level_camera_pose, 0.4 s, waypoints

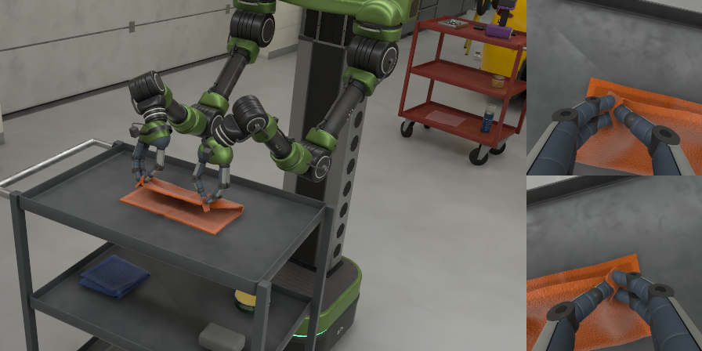R -255 731 1441, -21 94 -29, -81 0 58, 0, tips 0 -9 146, 12 6 147, -12 6 146. L -80 731 1350, -12 94 -33, -94 0 34, 0, tips 0 7 146, 12 -7 147, -12 -8 146. Camera 1637, 4 44 90, 100 -8 0
R436683610479594471419500558000t500500500i500500500m500500500 L480683588488594467406500534000t500500500i500500500m500500500

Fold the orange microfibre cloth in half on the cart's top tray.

R436684609480594472419500558000t500526485i500478488m500482491 L479683586488594468406500534000t500473484i500521488m500518491
